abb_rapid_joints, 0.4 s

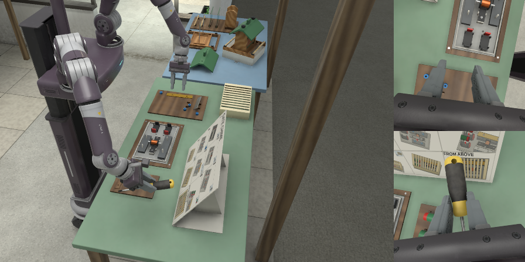R joints 54 49 32 67 -119 -44 -122, 455 -496 156, 55 28 -79, 34 -94 -9, 26. L joints -2 18 49 85 -133 -36 -127, 428 78 203, 1 -42 -91, -100 -1 0, 45. Torso joints 875. Base. Camera 701 -1195 1074, -10 74 -66, 98 17 5
T_ROB_R: MoveAbsJ [53.6,48.9,32.0,66.8,-118.7,-43.8,-122.0], vmax, fine, tool0;
T_ROB_R: g_MoveTo 26.3;
T_ROB_L: MoveAbsJ [-2.4,17.7,49.1,85.5,-133.3,-35.6,-127.5], vmax, fine, tool0;
T_ROB_L: g_MoveTo 44.7;
Set_torso [874.6];
Set_base [0.0,0.0,0.0];

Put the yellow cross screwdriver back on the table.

T_ROB_R: MoveAbsJ [55.2,66.9,22.4,50.0,-117.7,-38.3,-111.1], vmax, fine, tool0;
T_ROB_R: g_MoveTo 18.4;
T_ROB_L: MoveAbsJ [-2.3,17.7,49.1,85.5,-133.3,-35.7,-127.4], vmax, fine, tool0;
Set_base [0.0,0.1,0.0];
